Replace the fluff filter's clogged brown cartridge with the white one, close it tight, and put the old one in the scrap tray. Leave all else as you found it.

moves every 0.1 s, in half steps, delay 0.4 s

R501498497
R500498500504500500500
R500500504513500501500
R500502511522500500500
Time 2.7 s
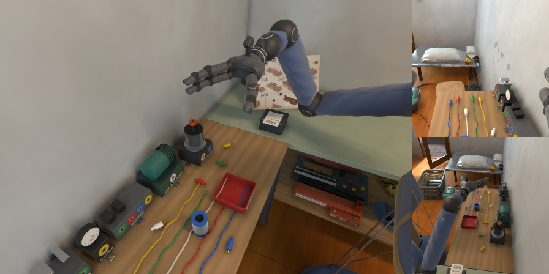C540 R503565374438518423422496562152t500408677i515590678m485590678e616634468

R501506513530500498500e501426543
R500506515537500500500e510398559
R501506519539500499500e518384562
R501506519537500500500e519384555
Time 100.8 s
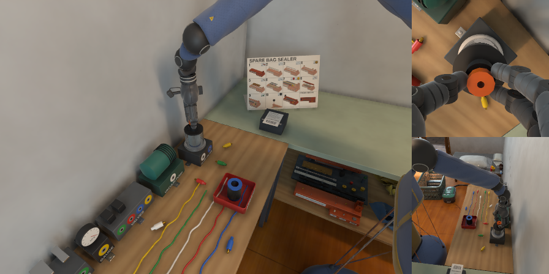C540 R478629435500600500478500598026t500473678i515522679m485522678e579487430

R501498497500504500500t500519493i500488495m500490496
R501498497500536500500t500518494m500489496e498528527
R499496498500578500500
R499496498500602500500
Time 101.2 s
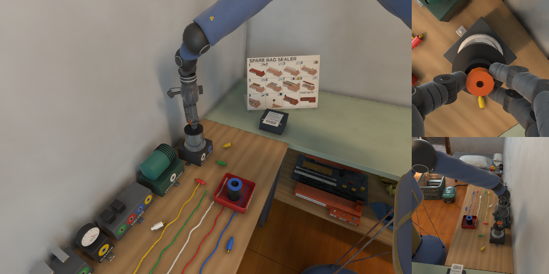C540 R478629435500600500476500597023t500474677i515520678m485520678e580487431

R497498499500610500500
R497496499500610500500
R496496500502608499500
R496498502502608499500
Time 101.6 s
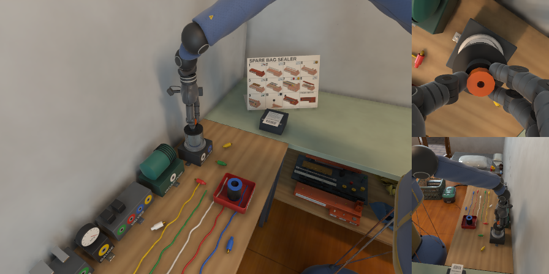C540 R478629435500600500514500599022t500475677i515520678m485520678e580490436

R496496502500608500500
R497496503501608502500e496544528
R497496503501606502500
R499496503502604499500
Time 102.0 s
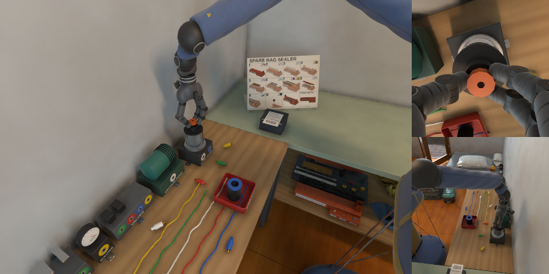C540 R478629435500600500582500558022t500475677i515520678m485521678e581499444

R499498503502604499500t500515494i500487495m500486495
R499496503501604502500e498538520
R501496502501604502500
R501496502503602501500
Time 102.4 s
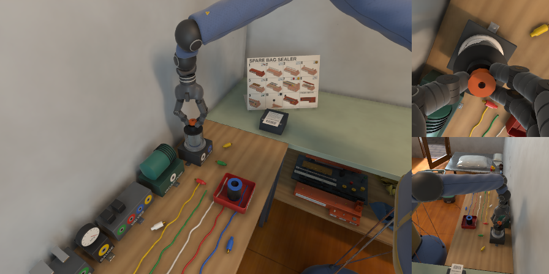C540 R477629435500600500598500482022t500477676i515521678m485522678e582508451

R501496502502600499500
R500496500502600499500e496534510
R502496499503600501500
R502496499503598501500
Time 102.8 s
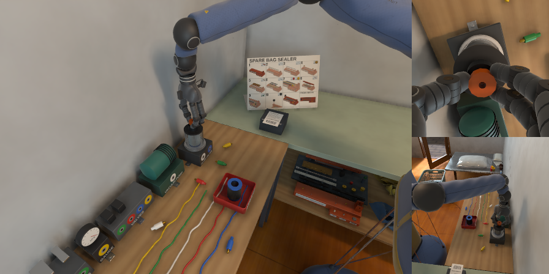C540 R478629436500600499557499418022t500477676i515521678m485522678e582516456

R502496499503598501500t500513495i500485495m500485495e497528508
R500496500502598499500
R499496498502600499500
R499496498502598499500e495526504
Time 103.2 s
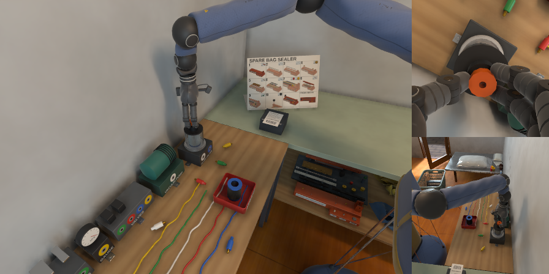C540 R478629436500600499486499401022t500477676i515521678m485522678e582523459

R501496497502596499500
R499496498502596499500e493516499
R498496496502594499500e494508496
R498496496502594499500e493504494
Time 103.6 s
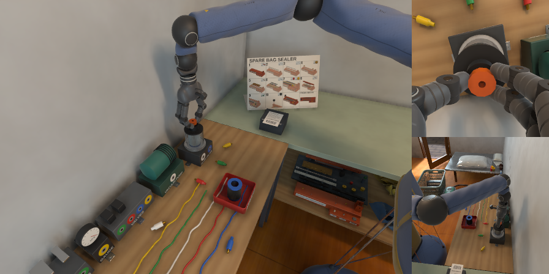C540 R478629436500600499423499437022t500477676i515521678m485521678e582529462

R498496496502586499500t500511497i500491497m500491497e493502494
R498496496502558499500t500503499i500498499m500498499e492494491
R499496498500528500500t500499500i500502500m500501500
R499496498500510500500t500498500i500503500m500503500
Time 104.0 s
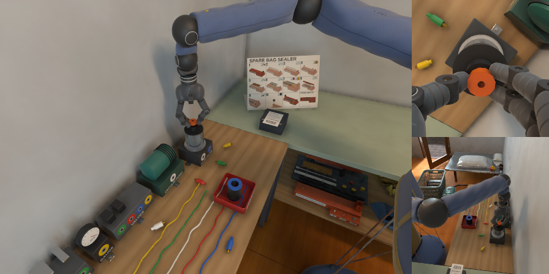C540 R478629435500600499400500503022t500476676i515520678m485521678e583532463

Rt500498499i500504500m500504500
Rt500497499i500506500m500506500
Rt500495499i500507500m500506500
Ri500505500m500505500
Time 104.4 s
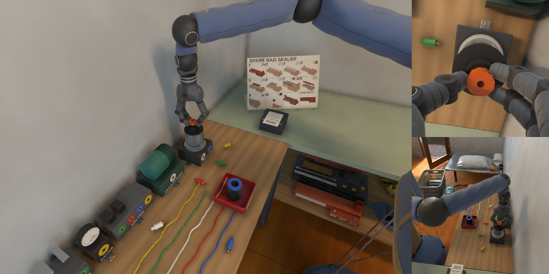C540 R478629436500600500408500539025t500474677i515521678m485521678e582531463

Rt500499500e495496493
R500498496500474500500e495480489
R501496497500436500500
R502494499500412500500e499470487
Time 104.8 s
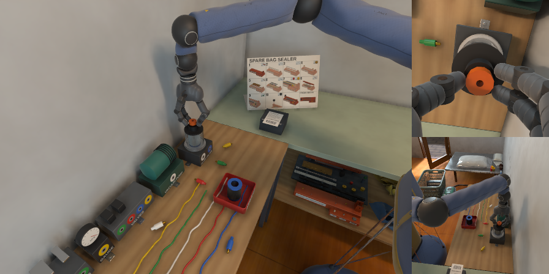C540 R478629436500600500408500539035t500469676i515527678m485527678e582531462

R502498499500406500500
R502496499500404500500
R502498499500402500500
R500498500500402500500e496476484
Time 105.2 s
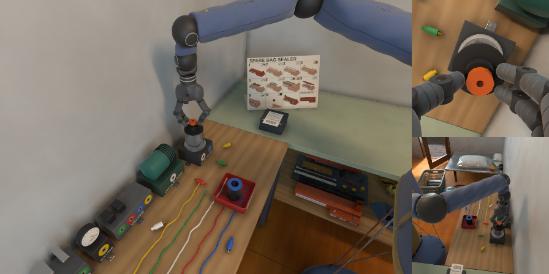C540 R478629435500600499400500509037t500469676i515529678m485529678e582527461

R499496498500400500500
R498496496500398500500e493470479
R498496496500400500500
R499498498500400500500
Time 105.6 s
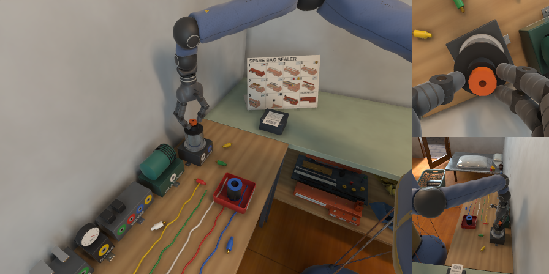C540 R478629436500600500420500440037t500469676i515529678m485529678e582521459

R499498498498400501500e495472478
R501498497500400500500
R500494496501398502500
R500496496501396502500e493470473
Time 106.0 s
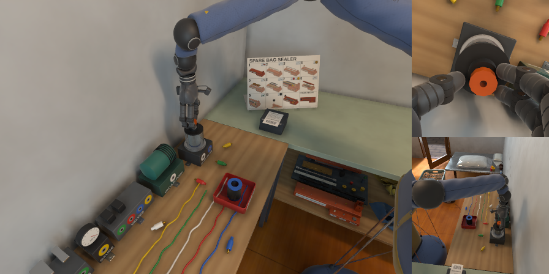C540 R478629436501600500484500401037t500469676i515529678m485529678e582513454

R499496498500396500500
R500498496500394500500
R500498496498394501500e492468465
R502498495500394500500
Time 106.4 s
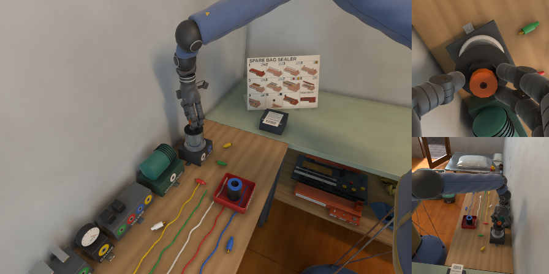C540 R477629436500600500557500418037t500469676i515529678m485529678e581506450

R500494496500396500500
R500496496500396500500
R502498495498398501500
R503496497499402503500
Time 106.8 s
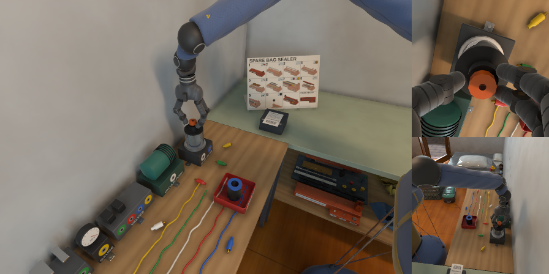C540 R477629436501600500599499483037t500469676i515529678m485529678e580497442

R503496497501406502500e493488479
R503496497500404500500e493498490
R503498497500404500500t500504501i500495500m500495500e494506500
R503498497500406500500e497508503
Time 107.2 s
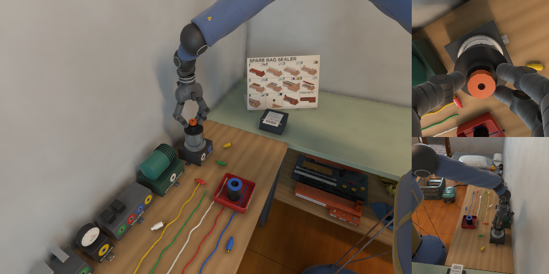C540 R477629435500600500582500558037t500469676i515529678m485529678e579490434

R503498497500414500500t500504500i500495500m500495500e495510504
R503498497500446500500t500500499i500495500m500495500e496512506
R501496497500476500500t500499500i500495500m500495500
R501498497t500499500i500495500m500495500
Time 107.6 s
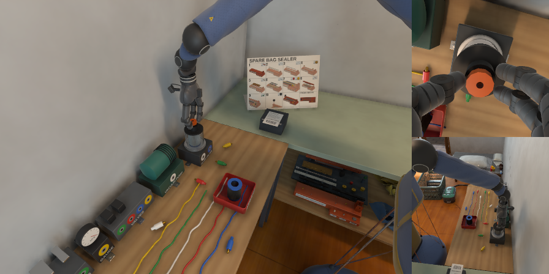C540 R478629435500600500523500597033t500471677i515527678m485527678e579487431

Ri500500499m500495500
Ri500501500m500495500
R503498497500500500500m500495500
R500498496500514500500t500504499i500496499m500497499e498522520
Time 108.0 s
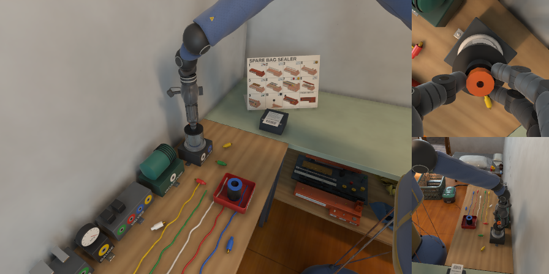C540 R478629435500600500488500599027t500472676i515522678m485521678e580487431

R498498496500554500500t500509497i500492497m500493497
R498498496500592500500t500515495i500487496m500489495
R498498496500606500500t500515495m500487495
R497498497500608500500
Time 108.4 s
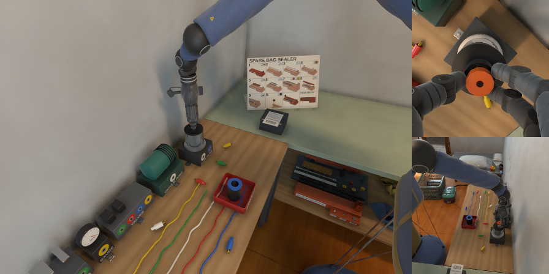C540 R478629435500600500489500599026t500471677i515523678m485518679e580487431

R495498498500612500500
R495498498500608500500
R496498500501608502500
R496498500501606502500
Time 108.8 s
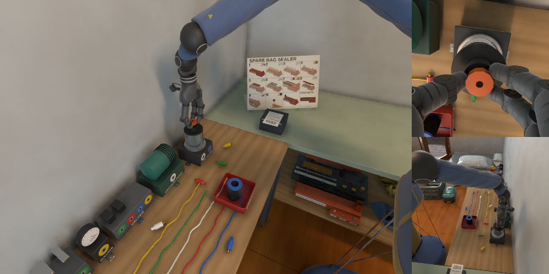C540 R478629435500600500553500585022t500474676i515520678m485518678e581494439

R496498502501606502500
R496498502501606502500e497542523
R496498502503606501500
R497498503503606501500
